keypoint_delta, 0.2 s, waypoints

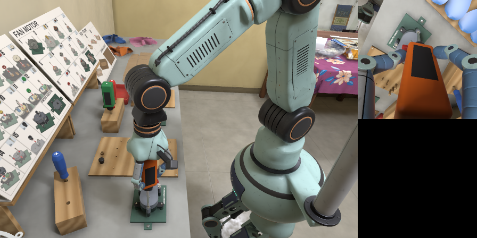R -45 463 373, 0 100 -1, -99 0 -17, 41, tips 0 -25 145, 30 17 146, -22 15 145. Base. Camera 671, 5 60 80, 100 -8 0

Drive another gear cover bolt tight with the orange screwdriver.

R500504500486500500515500505t502520491i461481477m533488480
